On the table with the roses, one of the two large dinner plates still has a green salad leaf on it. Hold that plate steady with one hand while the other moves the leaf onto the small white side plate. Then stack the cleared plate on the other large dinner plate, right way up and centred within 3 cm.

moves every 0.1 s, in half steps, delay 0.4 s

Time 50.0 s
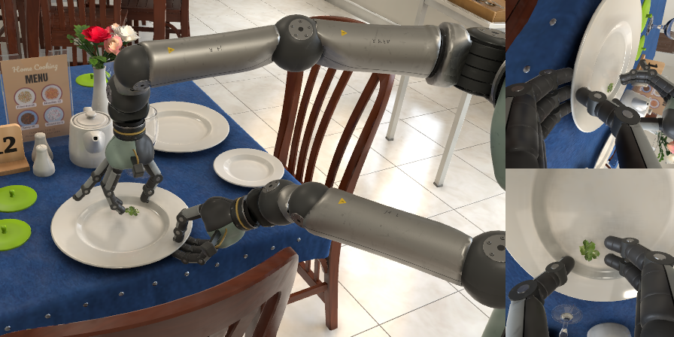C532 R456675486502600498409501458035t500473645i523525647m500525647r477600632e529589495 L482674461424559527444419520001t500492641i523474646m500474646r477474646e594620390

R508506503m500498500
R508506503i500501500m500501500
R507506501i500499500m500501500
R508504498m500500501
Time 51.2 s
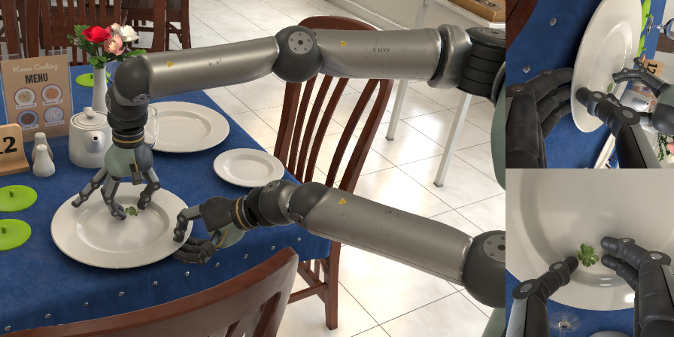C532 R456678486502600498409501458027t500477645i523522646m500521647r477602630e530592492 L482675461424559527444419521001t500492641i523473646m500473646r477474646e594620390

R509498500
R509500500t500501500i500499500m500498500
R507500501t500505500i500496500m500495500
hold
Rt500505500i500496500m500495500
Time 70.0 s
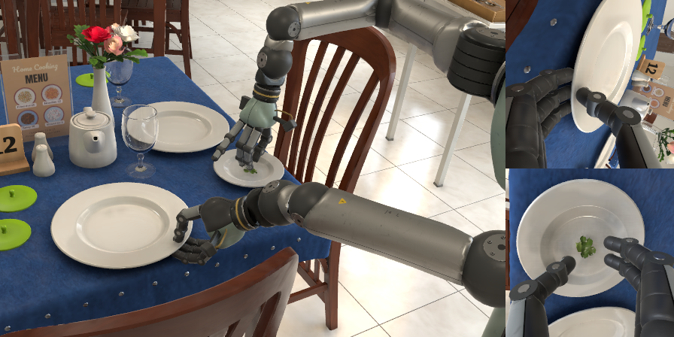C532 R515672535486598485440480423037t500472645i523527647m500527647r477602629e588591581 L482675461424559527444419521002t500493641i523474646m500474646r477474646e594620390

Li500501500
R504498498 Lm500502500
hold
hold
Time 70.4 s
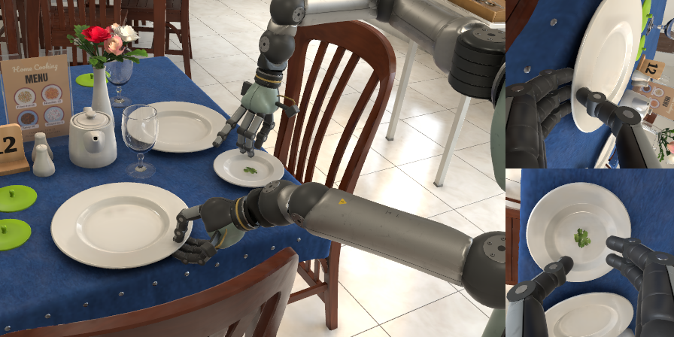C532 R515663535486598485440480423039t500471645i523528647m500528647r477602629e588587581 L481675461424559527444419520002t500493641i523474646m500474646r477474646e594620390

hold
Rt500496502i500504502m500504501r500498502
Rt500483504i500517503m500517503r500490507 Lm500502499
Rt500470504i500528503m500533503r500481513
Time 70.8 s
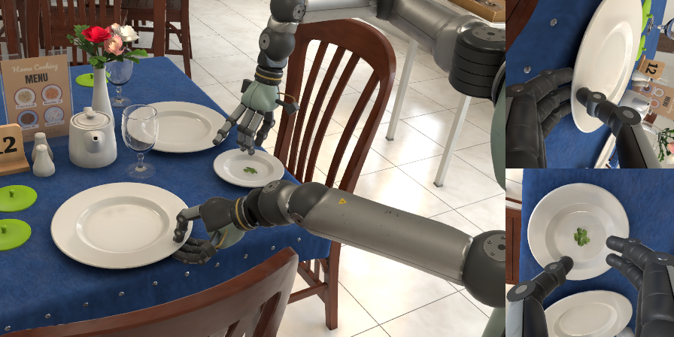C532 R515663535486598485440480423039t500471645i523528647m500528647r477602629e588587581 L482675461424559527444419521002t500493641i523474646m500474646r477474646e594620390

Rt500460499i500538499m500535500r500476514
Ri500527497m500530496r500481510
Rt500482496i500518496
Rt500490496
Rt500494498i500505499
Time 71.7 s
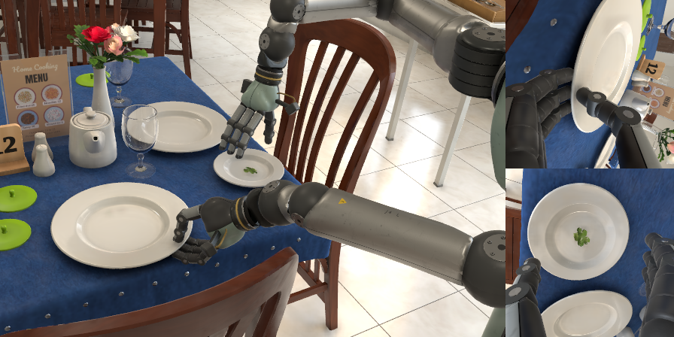C532 R515663535486598485440480423126t500426646i523573647m500574647r477574646e588587581 L482675461424559527444419521002t500493641i523474646m500474646r477474646e594620390

R489498470506440520500t500510500i500490500m500490500r500490500 L504494498i500499500m500499500r500499500
R484496463507430523500t500508500i500490500m500490500r500490500 Lt500502500i500499500m500499500r500498500
R482494460509426527500t500507500i500490500m500489500r500490500 L502494499t500503500i500498500m500498500r500498500
R481496458512426528500t500506499i500489500m500489500r500489500 L504494500t500508501i500494500m500494500r500494500
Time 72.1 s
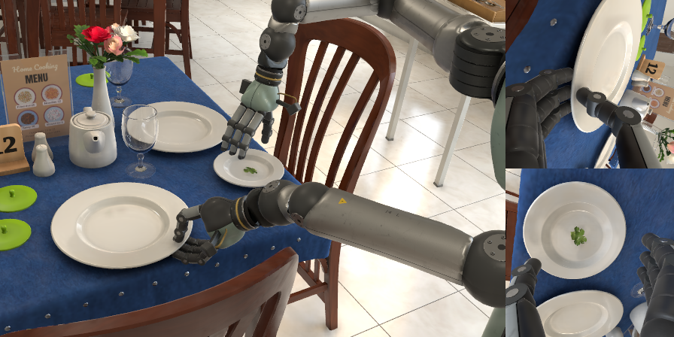C532 R514663532483597483461478411113t500434646i523563647m500565647r477564647e588584581 L482674461424559527444419521003t500494641i523473646m500473646r477473646e594620390

R481496458513428529500t500506499i500488500m500489500r500489500 L508494498t500518503i500489500m500489500r500489500
R480496456515426530500t500507499i500488500m500489500r500489500 L513496495t500524504i500487500m500486500r500487500
R481496458516428532500t500508500i500489500m500489500r500489500 L521498492t500524503i500493500m500490500r500491500
R481496458518430531500t500509500i500489500m500488500r500489500 L530498489t500520502i500498500m500493500r500492500
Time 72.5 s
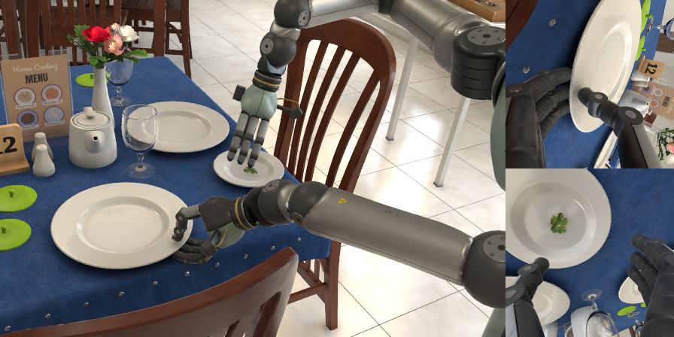C532 R510663524475595479510481402094t500441646i523552647m500553647r477553647e587583581 L482674461424559527444419520009t500497641i523470646m500470646r477470646e594620390

R482498460521430532500t500510500i500489500m500488500r500488500 L539498485i500501500m500494500
R479498459522430534500t500510500i500488500m500488500r500488500e483510493 L540490486i500502500m500494500r500495500
R480500461524432533500t500510500i500495500m500494500r500494500e484512495 L530478489i500503500
R478500462524432535500t500510500i500495500m500495500r500495500e483508493 L528452488i500503500m500502500r500499500
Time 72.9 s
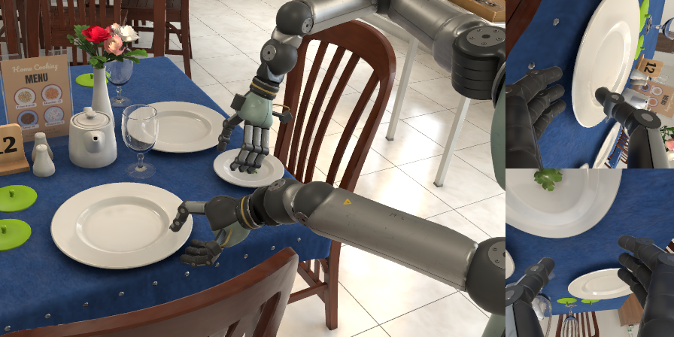C532 R505662515467591475561501421073t500449645i523538647m500540647r477540647e585583580 L485673460424559527445419520043t500521645i523460646m500460646r477461646e594620385

R476502463527432536500t500511500i500497500m500496500r500496500e480508492 L530426480i500503500m500505500r500503500
R478502462530434536500t500511500 L531406473i500503500m500506500r500505500
R478502462531436538500t500505499i500496499m500496499r500496499 L528396470i500503500m500505500r500505500
R479504463531438538500t500501500i500499500m500499500r500499500 L525396469i500504500m500504500r500504500
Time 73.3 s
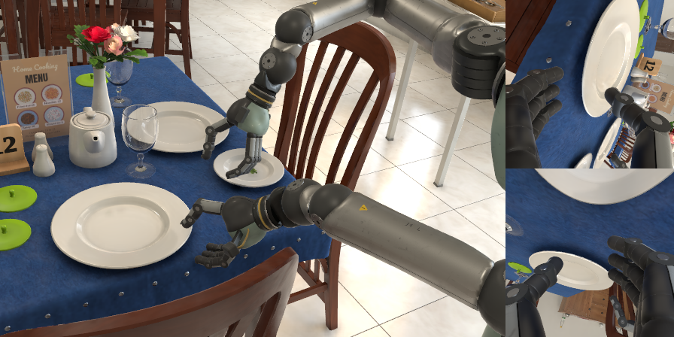C532 R500663507459586470588530464052t500460645i523529647m500530647r477530647e582585579 L492668457424559527445419520055t500528645i523462646m500455646r477457646e596620377

R476504467529444535500t500502500 L521402471m500503500r500504500
R474510471525456528500t500506499i500498500m500497500r500497500 L517416476i500503500m500503500r500504500
R472514476516472519500t500518495i500491498m500491498r500491498 L512430480i500503500m500503500
R475514481510486511500t500501500i500501500m500501500r500501500 L511450486i500503500m500504500r500503500
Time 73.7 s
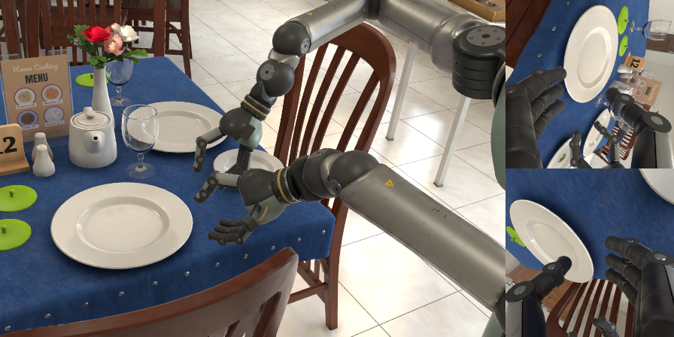C532 R494664498451580467581557516040t500468645i523525646m500526646r477526647e578586577 L498647451424559527445419520049t500528645i523465646m500462646r477462646e596613368

R481510485503494505500t500498501r500503500 L509468491i500504500r500503500
R487504488i500505501m500505501 L506482495m500503500r500503500
R494502492 Li500503500m500503500r500503500
R498500496 Lm500503500r500503500
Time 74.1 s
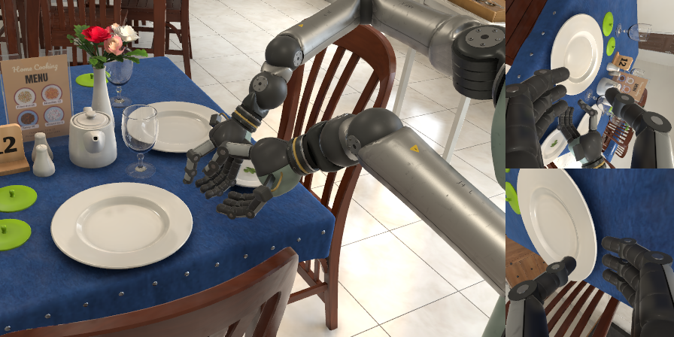C532 R488667493447577465565563542026t500478643i523521646m500521646r477521646e572589574 L500632447424559528445419520046t500528645i523469646m500465646r477466646e596607365

Lm500504500r500504500
hold
Lm500503500r500503500
hold
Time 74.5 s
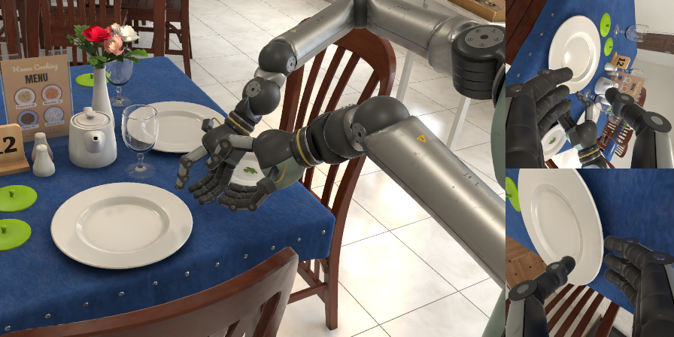C532 R485668491447577465564564542035t500473645i523526647m500526647r477526646e570590573 L501630446424559527444419520042t500528645i523472646m500468646r477469646e596606365

Lm500502500
hold
L503498501
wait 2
R500506500
R496518502
R495528503
R489532501
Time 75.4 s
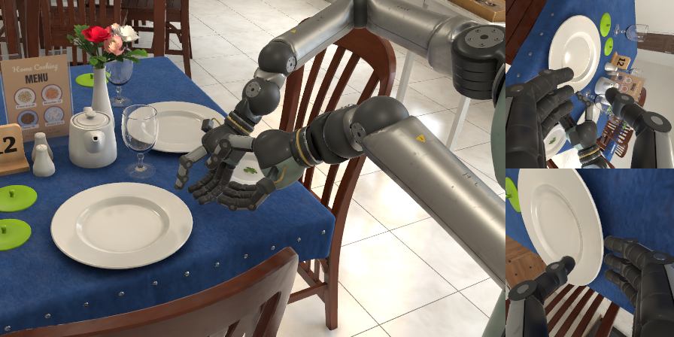C532 R485668491446577465564564542035t500473645i523526647m500526647r477526646e570590573 L501630446424559527444419520038t500528645i523473646m500473646r477473646e596606365

R484524495
R479510486
R476500483
R476498483
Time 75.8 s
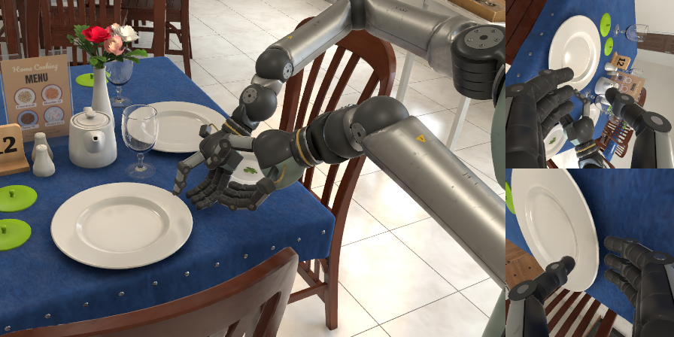C532 R483674492446577465564564542036t500473645i523526647m500526647r477526646e568592572 L501630446424559527444419520038t500528645i523473646m500473646r477473646e596606365

R482498487
R488496490
hold
R501496497
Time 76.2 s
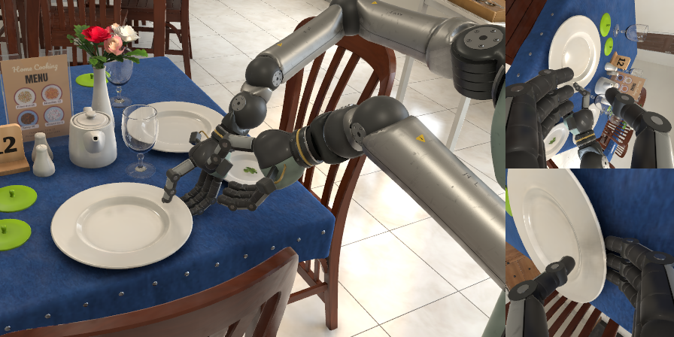C532 R478676489447577465564564542036t500473645i523526647m500526647r477526646e564594568 L501630446424559527444419520038t500528645i523473646m500473646r477473646e596606365

Rt500501500i500498500r500499500
Rt500505500i500495500r500500501
Ri500498500r500500501
Rt500505500i500500499r500500499
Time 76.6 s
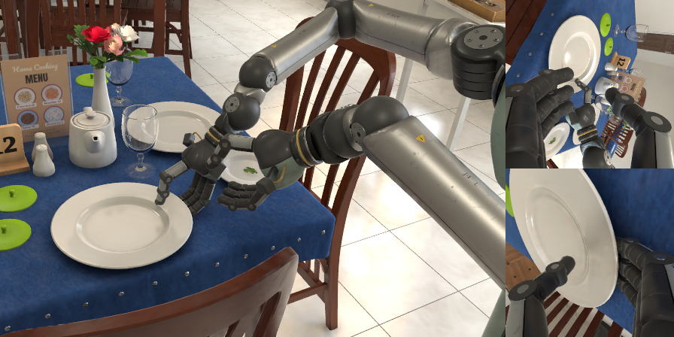C532 R476676488446577465564564542036t500473645i523526647m500527647r477526646e562595567 L501630446424559527444419520038t500528645i523473646m500473646r477473646e596606365

Rt500505500i500500499r500500499
Rt500505500
Rt500505500
Rt500504500i500500501
Rt500504500i500500501
Rt500504500i500499500
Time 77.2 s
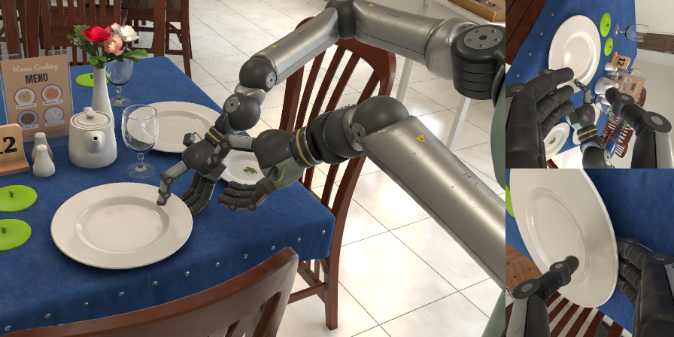C532 R476676488446577465564564542029t500480645i523526646m500527647r477526646e562595567 L501630446424559527444419520038t500528645i523473646m500473646r477473646e596606365

Rt500504500i500500499
Rt500504500
Rt500504500
Rt500504500
Rt500504500
Rt500504500
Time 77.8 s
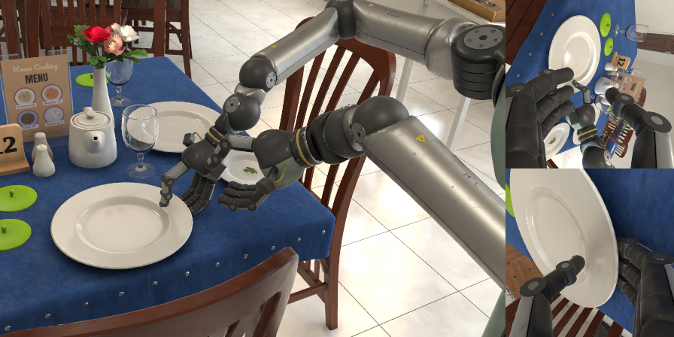C532 R476676488446577465564564542021t500488645i523527646m500527647r477527646e562595567 L501630446424559527444419520038t500528645i523473646m500473646r477473646e596606365

Rt500504500
Rt500506497i500496499m500495499r500496499
Rt500516491i500490498m500489497r500490498
Rt500524484i500484496m500483495r500484496
Rt500523483i500484495m500483494r500485495
Rt500519487i500485495m500483494r500485495
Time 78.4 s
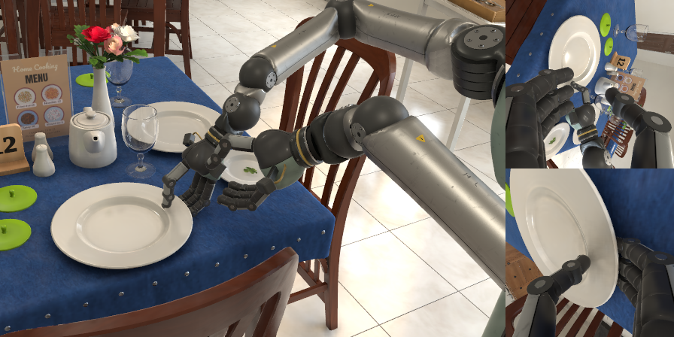C532 R476676488446577465564564542015t500493644i523526646m500526647r477526646e562595567 L501630446424559527444419520038t500528645i523473646m500473646r477473646e596606365

Rt500517489i500485495
R503494501499500503500r500485495
R503490501496500506500t500516490i500484495m500483494
R504484500491500513500
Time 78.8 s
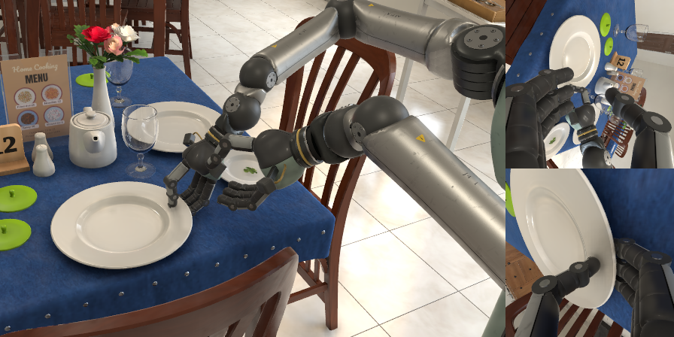C532 R476675488446576465564564542000t500504638i523521645m500521645r477521645e562595567 L501630446424559527444419520038t500528645i523473646m500473646r477473646e596606365

R505478502486500521500
R505472502484500526500
R505470502483500529500t500518488m500484494r500485495
R504470500483500529500
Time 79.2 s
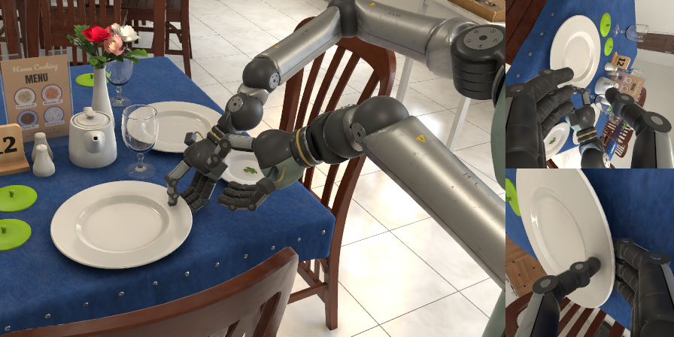C532 R476673488441570461559571538000t500504639i523519645m500520645r477519645e565594569 L501630446424559527444419520038t500528645i523473646m500473646r477473646e596606365

R503472501481500530500
R502470499481500530500
R501470497481500530500t500521486i500486495m500484495
R500462496480500531500
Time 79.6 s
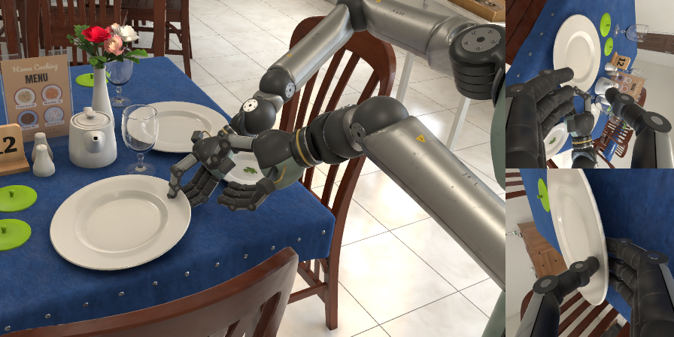C532 R476668488429554454545584530000t500503640i523518645m500519645r477518645e570592573 L501630446424559527444419520038t500528645i523473646m500473646r477473646e596606365

R499454498481500530500
R499442498481500530500t500523483m500485495
R501438497482500527500
R501448497488500520500
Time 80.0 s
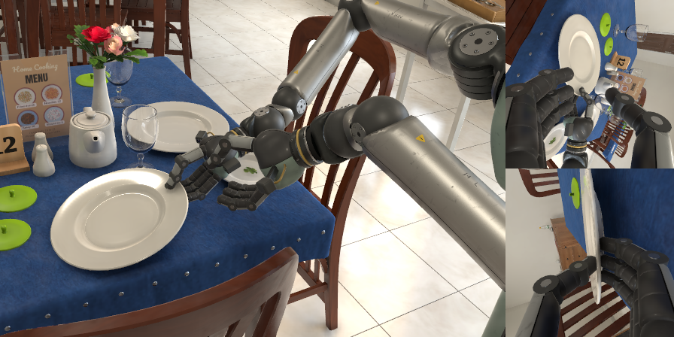C532 R476662487420531448526595517000t500501642i523518645m500518645r477518645e570593573 L501630446424559527444419520038t500528645i523473646m500473646r477473646e596606365

R501462497491500513500t500526480i500487496r500487496
R501478497494500510500
R502488499495500507500t500528478m500486495r500488496
hold
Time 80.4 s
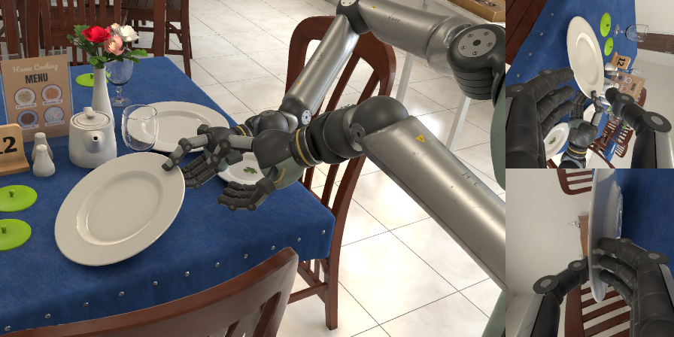C532 R475651487417512446510599507003t500498644i523518645m500519645r477518645e570594573 L501630446424559527444419520038t500528645i523473646m500473646r477473646e596606365

hold
hold
R504494498496500506500
R509492500
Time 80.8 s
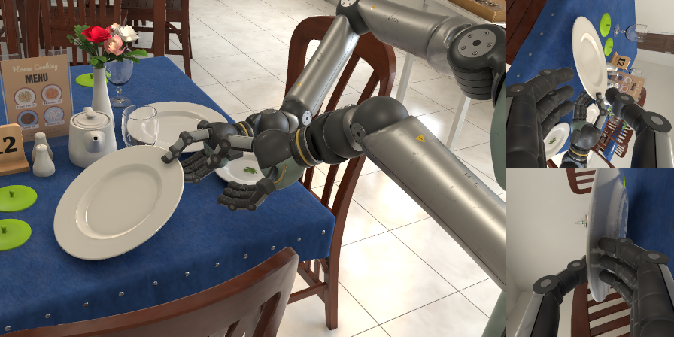C532 R475649487417509446507600505003t500498644i523518645m500519645r477518645e570594573 L501630446424559527444419520038t500528645i523473646m500473646r477473646e596606365

R521492501
R538488505497504504500t500528477i500488496m500486496
R561486509497506504500
R578486516497508504500
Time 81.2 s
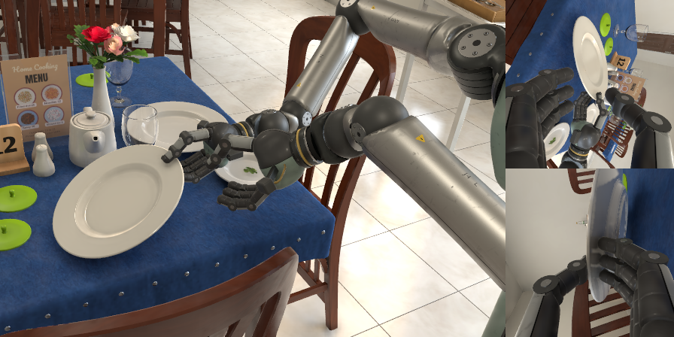C532 R475649487416508446506600504003t500498644i523518645m500519645r477518645e570594573 L501630446424559527444419520038t500528645i523473646m500473646r477473646e596606365

R592486523497508504500e527484518
R599486531498508505500e530482519
R600486539498510505500e525482514
R596486548498510505500t500529476e522476513
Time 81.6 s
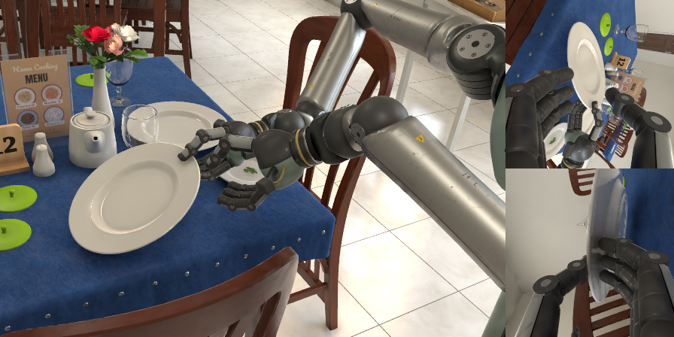C532 R487647489414508449507600504003t500499644i523518645m500519645r477518645e574590575 L501630446424559527444419520038t500528645i523473646m500473646r477473646e596606365

R590492557497510504500e519480511
R580492569496510506500
R570494576496512506500
R561498584498512505500e530480511
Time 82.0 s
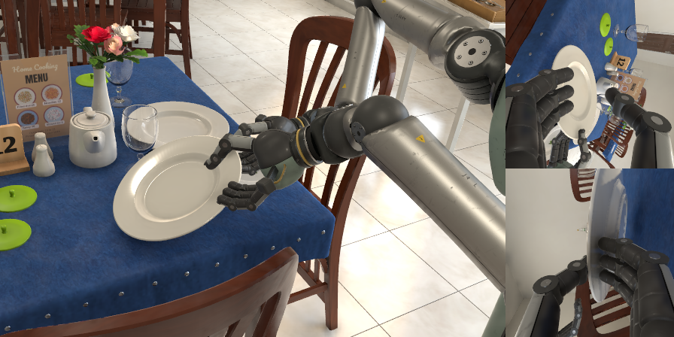C532 R508645498411509455508600504003t500499644i523519645m500519645r477518645e581585578 L501630446424559527444419520038t500528645i523473646m500473646r477473646e595607365

R553496590498514505500e551478517 L502498499
R540494596496516506500e561480518
R528494600498518505500e573482519
R511494600498518505500t500529475m500486496r500488497e583484518
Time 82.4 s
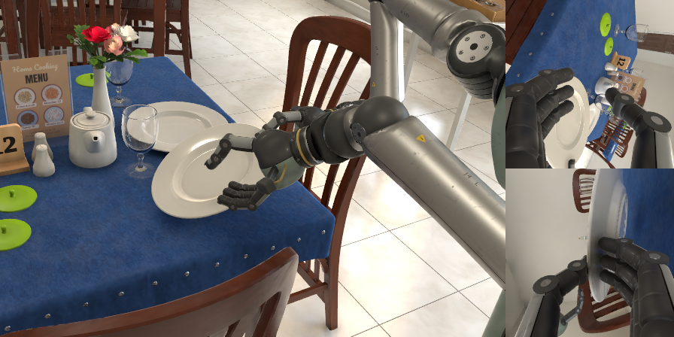C532 R522645515407509463508600503003t500499644i523519645m500519645r477518645e587579580 L500631446424559527444419520038t500528645i523473646m500473646r477473646e596606365

R497498600498520505500e573490512
R482500597497520504500e541494506
R467498593497520504500e520498503
R452498587500520504500
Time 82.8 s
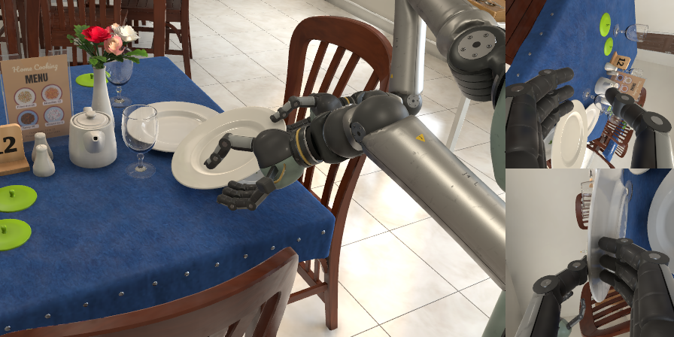C532 R528644536403508475508600502003t500499644i523519645m500519645r477519645e604573584 L501630446424559527444419520038t500528645i523473646m500473646r477473646e596606365

R438500581500520504500
R429498568500518504500
R419498557500518504500t500530474
R418498542500518504500
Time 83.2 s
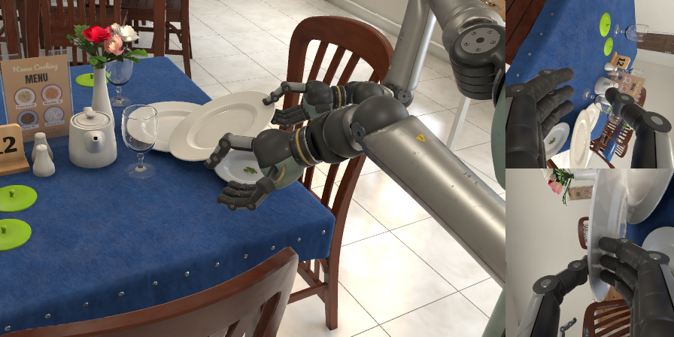C532 R520645557401508489508600500003t500499643i523519645m500519645r477519645e610572584 L501631446424559527444419520038t500528645i523473646m500473646r477473646e596606365

R422498531498516505500
R439496517500512504500
R458494510500508504500
R479492504500506504500
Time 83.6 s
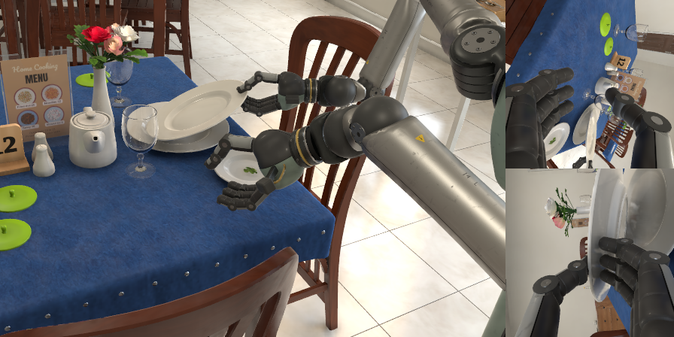C532 R503647570400508502508600500003t500499643i523519645m500520645r477519645e605576584 L500631446424559527444419521038t500528645i523473646m500473646r477473646e596606365

hold
hold
hold
hold
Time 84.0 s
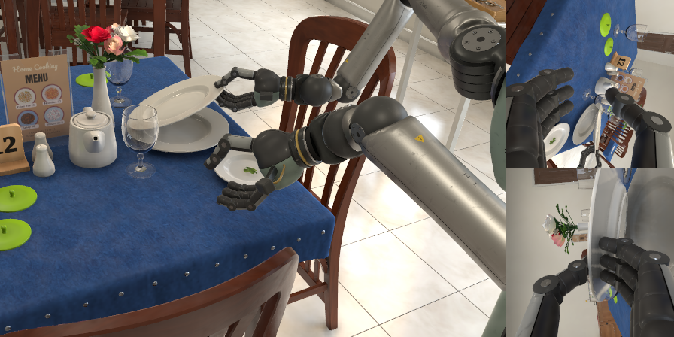C532 R493647573401508509507600499003t500499643i523519645m500520645r477519645e601579584 L500631446424559527444419520038t500528645i523473646m500473646r477473646e596606365

R504504498502500499500t500530473i500488497m500486497
R508514498500500491500
R511526499500500482500
R513532500498500474500
R512534501497500468500
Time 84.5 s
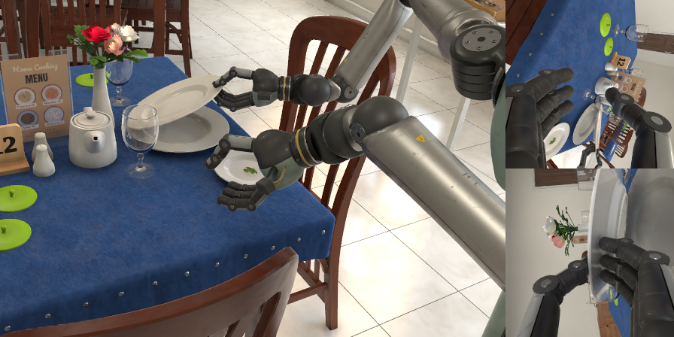C532 R493647573401508509508600499003t500499643i523519645m500520645r477519645e601578584 L500631446424559527444419520038t500528645i523473646m500473646r477473646e596606365

R509532500496500466500
R506528499497500463500t500526477i500486496m500485496r500486496
R504526500497500463500
R504524500497500463500e499476494
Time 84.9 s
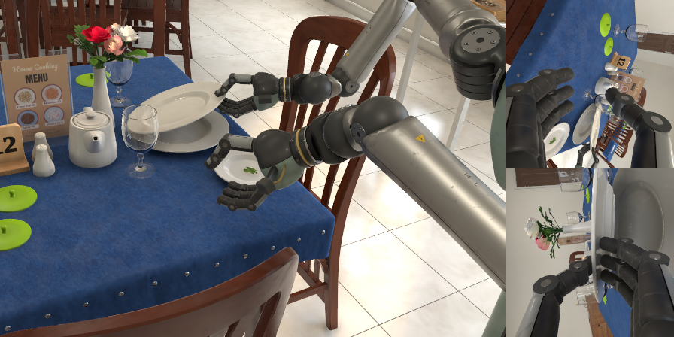C532 R495655573405529508529596498000t500502641i523520646m500520646r477519646e604572583 L501630446424559527444419520038t500528645i523473646m500473646r477473646e596606365

R503524501497500463500t500524479m500484495r500485495e490482494
R502522499497500463500e478488493
R500522500496500462500t500517486i500489497m500487496r500488496e472496494
R499514498497500468500t500506496i500496499m500495499r500496499e473502496
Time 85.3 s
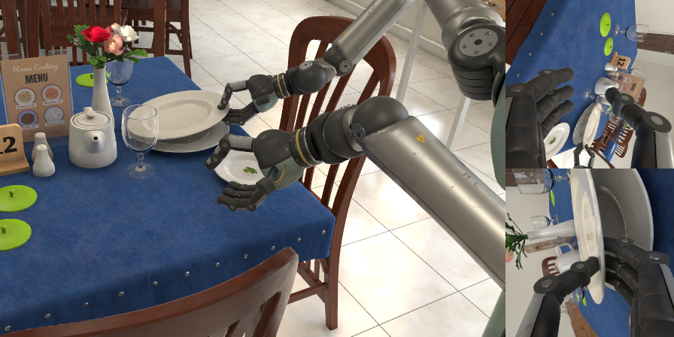C532 R496662573414551507551586496000t500505639i523520646m500520646r477520646e605566582 L501631446424559527444419520038t500528645i523473646m500473646r477473646e596606365

R500506500497500477500t500499501i500499500m500500499r500501500
R502500499500500487500t500498501i500500499m500500499
R504498498501500493500m500500499
R504496500500500496500t500498500i500500499r500500499
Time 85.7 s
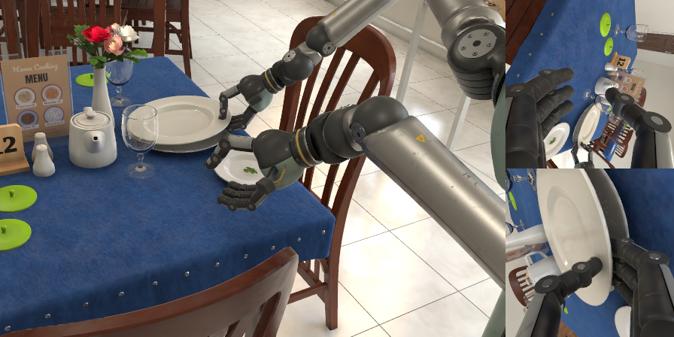C532 R496669573432573506573569494000t500506638i523521646m500521647r477520646e600564581 L501631446424559527444419520038t500528645i523473646m500473646r477473646e596606365

R503494501500500496500t500495501i500501500m500501500r500502500
R503494501500500496500t500485504i500506500m500505500r500506500
R502494499499500494500i500501499m500501499r500501499
R499496498498500487500t500485503i500504499m500503499r500503499
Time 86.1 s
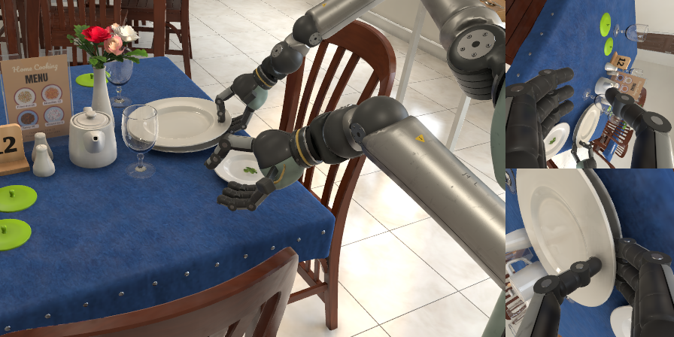C532 R496670573439579505579562494001t500505638i523523646m500523647r477523647e598564580 L501631446424559527444419520038t500528645i523473646m500473646r477473646e596606365

R495496498499500480500t500483503i500506499m500505499r500506499
R493498499497500472500t500482503i500511500m500509500r500510500
R491498500497500468500t500482502i500514500m500512499r500514499
R491498500498500465500t500485501i500515500m500513499r500515499
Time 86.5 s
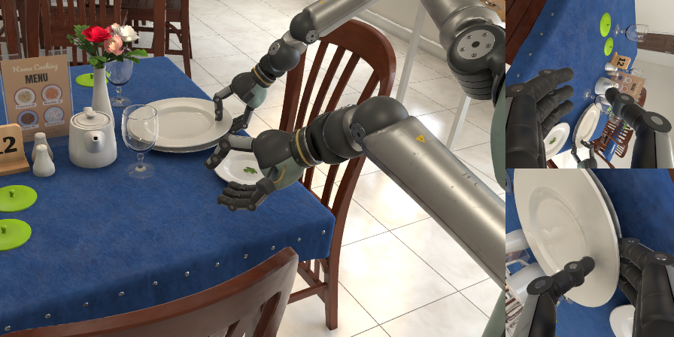C532 R496670573442582505581558493017t500493642i523527646m500527647r477527647e597564580 L501631446424559527444419520038t500528645i523473646m500473646r477473646e596606365

R493500499497500468500t500489500i500506500m500510499r500512499
R497500499498500474500i500499500r500503500
R500498500498500483500i500495500m500501499r500496501
R502496499500502491500i500494500m500498500
